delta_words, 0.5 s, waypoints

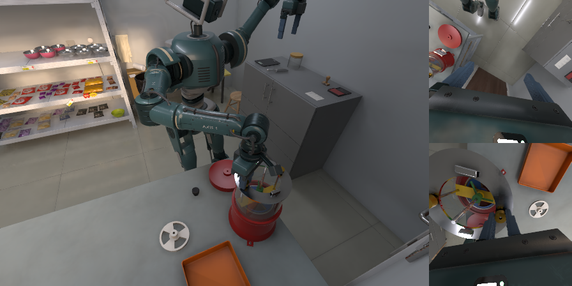R 105 499 384, 0 100 0, -64 0 -77, 22. L 325 208 972, 0 100 0, 70 0 72, 110. Base. Camera 775, 1 66 75, 100 -1 0

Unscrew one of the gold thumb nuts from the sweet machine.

R right 0 cw 1 open 11 L right 0 tipaway 0
